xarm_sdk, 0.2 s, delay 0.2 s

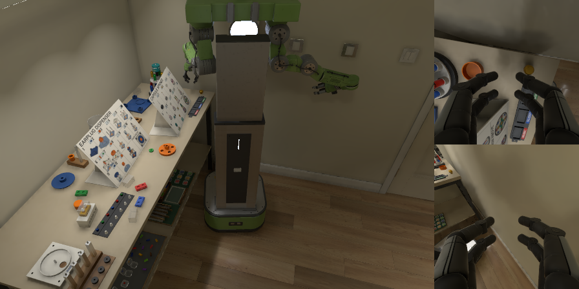R 264 -547 159, 67 51 -54, 60 -80 0, 40, tips 18 -28 147, 18 28 146, -18 28 146, -18 -28 147. L 489 305 118, 12 1 -99, -12 -99 -3, 29, tips 18 23 147, 18 -23 147, -18 -23 147, -18 23 147. Base. Camera -1484 116 1150, 77 0 -64, 0 -100 -1
right.set_servo_cartesian([263.9, -547.3, 159.4, 180.0, -57.5, 37.2])
right.set_gripper_position(271)
right.move_thumb(18.4, -28.1, 146.6)
right.move_index(18.4, 28.1, 146.5)
right.move_middle(-18.4, 28.1, 146.2)
right.move_ring(-18.4, -28.0, 146.6)
left.set_servo_cartesian([488.5, 304.9, 117.6, -178.5, -6.6, -7.4])
left.set_gripper_position(197)
left.move_thumb(18.4, 22.6, 146.5)
left.move_index(18.4, -22.7, 146.7)
left.move_middle(-18.4, -22.8, 146.8)
left.move_ring(-18.4, 22.7, 146.7)
base.move(0.0, 0.0, 0.0)

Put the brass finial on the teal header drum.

right.set_servo_cartesian([264.2, -547.4, 159.3, 180.0, -57.5, 37.2])
right.set_gripper_position(272)
right.move_thumb(18.4, -27.5, 146.9)
right.move_index(18.4, 28.6, 146.4)
right.move_middle(-18.4, 28.4, 146.2)
right.move_ring(-18.4, -28.0, 146.0)
left.set_servo_cartesian([491.4, 245.6, 64.4, -179.8, -0.5, -11.4])
left.set_gripper_position(201)
left.move_thumb(18.4, 22.7, 146.7)
left.move_index(18.4, -23.1, 146.8)
left.move_middle(-18.4, -23.2, 146.9)
left.move_ring(-18.4, 23.1, 146.8)
base.move(0.1, -0.1, 0.0)
